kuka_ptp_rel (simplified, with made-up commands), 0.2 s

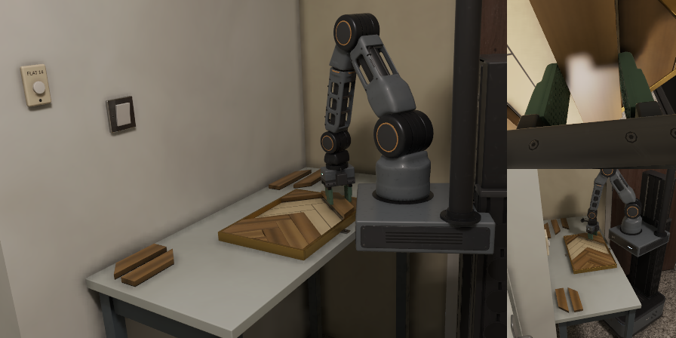R joints 48 27 141 -8 12 29, 242 -209 48, -3 -1 -100, -93 -36 3, 48. Torso joints 533. Base. Camera 145 1382 602, 22 -94 -27, -98 -21 -7

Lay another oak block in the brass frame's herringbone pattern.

PTP_REL {A1 0.82, A2 0.30, A3 0.36, A4 5.16, A5 -1.48, A6 -5.85}
GRIP(38.1)
